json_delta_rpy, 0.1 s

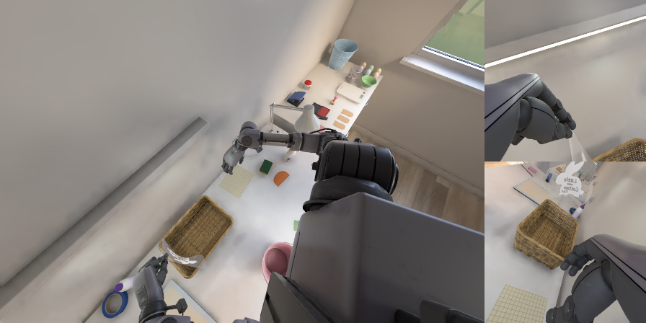R 335 -350 1045, 0 0 -100, 39 92 0, 60, tips 15 9 125, 24 84 126, 5 84 126, -14 84 122, -35 81 111. L 409 101 1174, 21 -49 -85, -87 31 -39, 0, tips 10 -41 125, 20 -46 124, 5 -44 65, -12 -42 58, -28 -39 53. Base. Camera 182 -57 1819, 15 -39 -91, -93 -36 0

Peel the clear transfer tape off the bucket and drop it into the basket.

{}
